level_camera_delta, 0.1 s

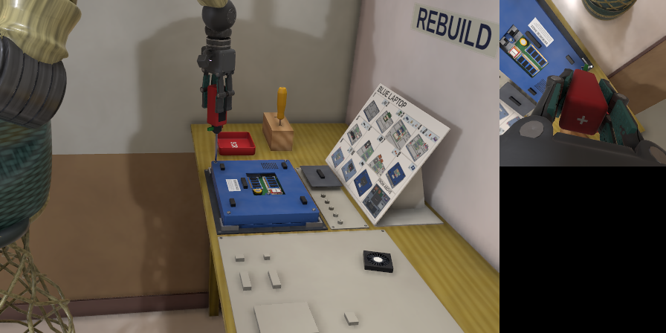R -68 396 1320, 0 100 0, -70 0 71, 41. Camera 607, 2 40 92, 100 -5 0

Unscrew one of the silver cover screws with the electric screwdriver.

R500509500500500501490
